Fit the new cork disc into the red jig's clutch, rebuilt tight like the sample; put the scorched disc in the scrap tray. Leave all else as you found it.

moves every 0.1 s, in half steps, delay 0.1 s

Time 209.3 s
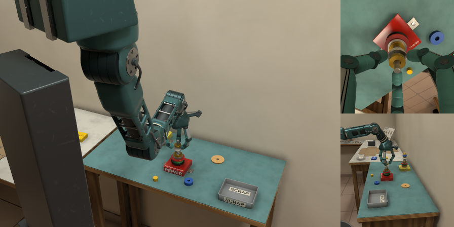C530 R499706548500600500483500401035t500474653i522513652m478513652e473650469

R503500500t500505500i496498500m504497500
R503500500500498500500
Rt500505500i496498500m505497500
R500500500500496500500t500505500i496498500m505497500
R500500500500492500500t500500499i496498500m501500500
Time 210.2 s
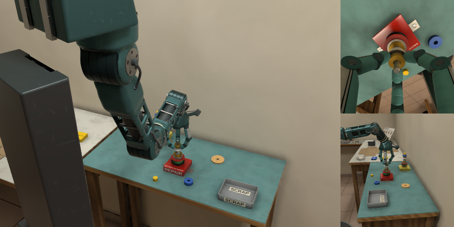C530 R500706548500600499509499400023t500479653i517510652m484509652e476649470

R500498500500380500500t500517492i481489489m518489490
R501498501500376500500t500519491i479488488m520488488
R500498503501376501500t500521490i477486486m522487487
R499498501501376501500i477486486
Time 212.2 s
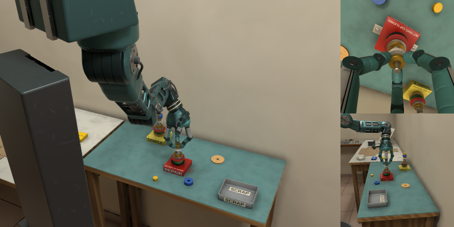C530 R500706548498600500404499527022t500480652i516510652m484509652e471641487

R500498497504374498500
R500498497504376498500
R500498497504380498500i478486485m522486486
R501498499504398498500i478486486m522486486
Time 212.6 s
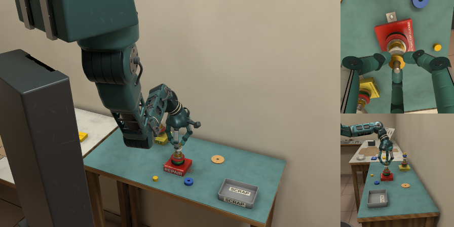C530 R500706548499600498417498444022t500480652i516509652m484509652e471649473

R501498499504424498500i478486485m522486486
R501498499503456500500i478486485m522486486
Ri478486485m522486486
Ri478486485m522486486
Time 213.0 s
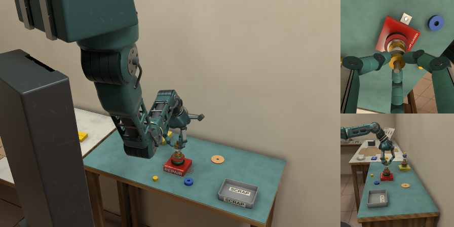C530 R500706548500600499450499413022t500480652i516509652m484509652e472650470

Rt500519491i479486486m521486487
Rt500514494i485489491m515490492
Ri485489491m515490492
Rt500510496i490493495m510493495
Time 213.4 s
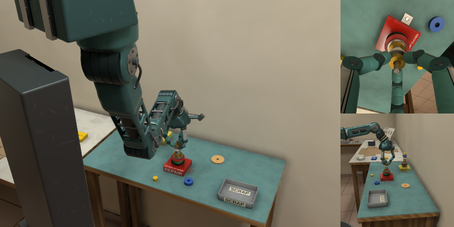C530 R500706548499600500451499413022t500480652i517510652m484509652e472650470

Rt500503499i497498499m503498499
R500500500500504500500t500499500i501500500m500500499
R500500500500510500500m499500500
R500500500500526500500t500498499i501501499m499501499
R500500500500560500500t500498499i502501499m498501499
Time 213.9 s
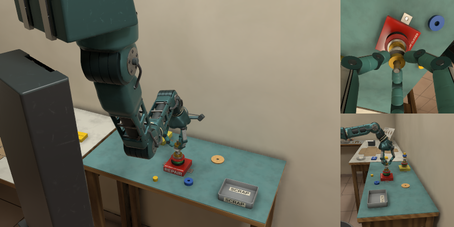C530 R500706548499600500444499417027t500478653i518511652m481511653e471650470

R500500500500594500500t500496500i504502500m496503500
R499500501499614499500t500496500
R497500503499622499500t500498500
R499498504500624500500
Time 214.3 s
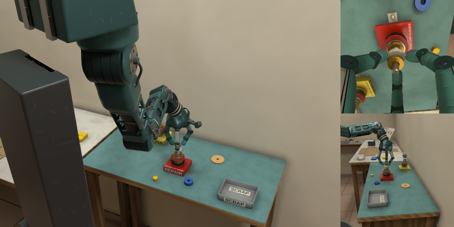C530 R499706547499600500403499476035t500474652i522512652m478513652e470646479

R500498503500624500500i501501500
R501498501500624500500
R501500501499624499500
R501498501501624499500
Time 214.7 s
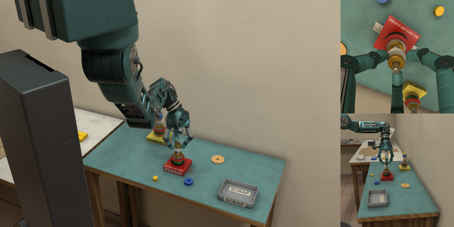C530 R500706548499600501414499550036t500474652i522513652m477513652e472638490

R500498500506624500500
R501500496510624501500
R501500496511624502500
R501498496509624505500
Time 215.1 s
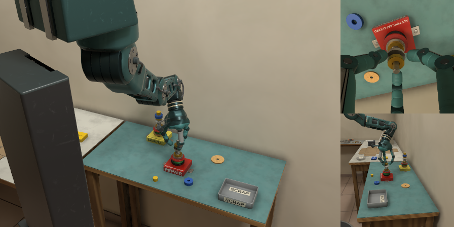C530 R499706548502600506483495598036t500474652i523513652m477513652e478624502

R503498497505624507500
R503500500500626508500
R503500503496624510500
R501500501493624510500
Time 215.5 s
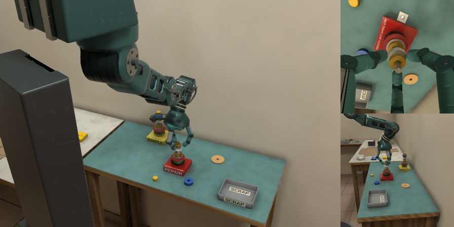C530 R500706548503600506566494575036t500474652i523513652m477513652e486623501

R501500501493624507500
R500502500495624506500
R500500497497624503500
R498500496500624500500
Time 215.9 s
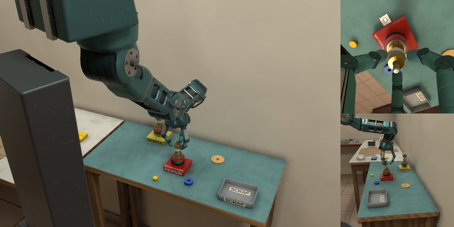C530 R500706548501600500599499487036t500474652i523513652m477513652e488635488

R498502496500624500500
R499500499500624500500
R500500500500624500500
R497500500501620499500
